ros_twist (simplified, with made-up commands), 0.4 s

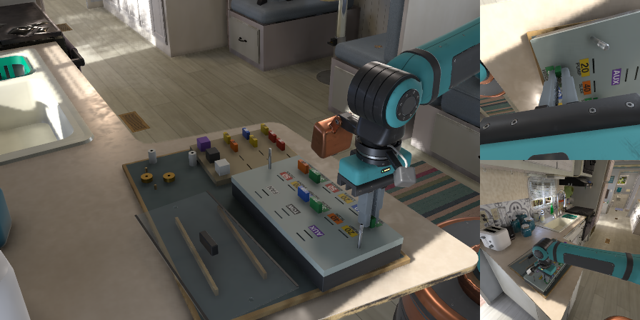R 695 -123 73, 0 0 -100, 95 -32 0, 7. Camera 1342 208 608, -61 -60 -51, -69 73 -3

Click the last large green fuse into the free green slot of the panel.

twist: {linear: {x: 0.000, y: 0.000, z: 0.003}, angular: {x: 0.01, y: 0.01, z: 0.00}}
gripper: {position: 0.021}
